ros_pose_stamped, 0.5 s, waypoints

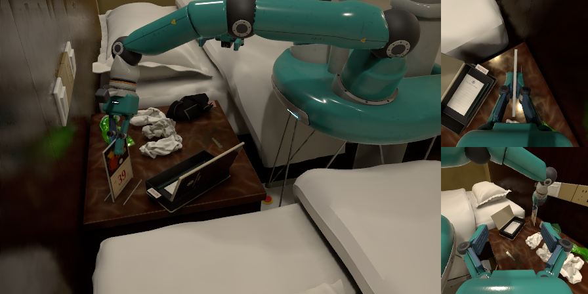R 374 -152 235, 49 87 -7, 87 -49 2, 96. L 694 114 95, 25 44 -86, 87 -50 0, 3. Camera 629 910 608, -20 -80 -56, -97 24 0
right_pose: {position: {x: 0.3740, y: -0.1520, z: 0.2350}, orientation: {x: -0.628, y: -0.376, z: -0.593, w: 0.337}}
right_gripper: {position: 0.0960}
left_pose: {position: {x: 0.6940, y: 0.1143, z: 0.0949}, orientation: {x: -0.834, y: -0.484, z: -0.228, w: 0.132}}
left_gripper: {position: 0.0033}

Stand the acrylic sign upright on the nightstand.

right_pose: {position: {x: 0.3734, y: -0.1519, z: 0.2355}, orientation: {x: -0.627, y: -0.376, z: -0.593, w: 0.337}}
left_pose: {position: {x: 0.6940, y: 0.1142, z: 0.0949}, orientation: {x: -0.834, y: -0.485, z: -0.228, w: 0.132}}
left_gripper: {position: 0.0002}
